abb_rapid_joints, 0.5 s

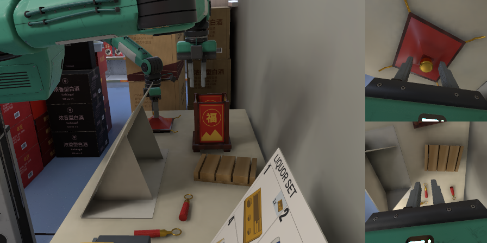R joints 98 35 -96 107 -85 87 -4, 548 -122 299, 0 -1 -100, 97 -25 0, 22. L joints 74 63 -105 116 70 -67 57, 462 323 70, 0 0 -100, 0 -100 0, 56. Torso joints 746. Base. Camera 321 -1038 528, 18 92 -35, 98 -20 -4
T_ROB_R: MoveAbsJ [97.7,35.3,-96.0,107.2,-84.9,87.0,-3.9], vmax, fine, tool0;
T_ROB_R: g_MoveTo 22.0;
T_ROB_L: MoveAbsJ [74.4,63.3,-104.9,115.6,69.9,-67.3,57.2], vmax, fine, tool0;
T_ROB_L: g_MoveTo 56.4;
Set_torso [745.9];
Set_base [0.0,0.0,0.0];

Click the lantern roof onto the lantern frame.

T_ROB_L: MoveAbsJ [74.0,63.2,-104.9,115.4,69.7,-67.1,57.2], vmax, fine, tool0;
T_ROB_L: g_MoveTo 16.4;
Set_base [-0.1,-0.1,0.0];
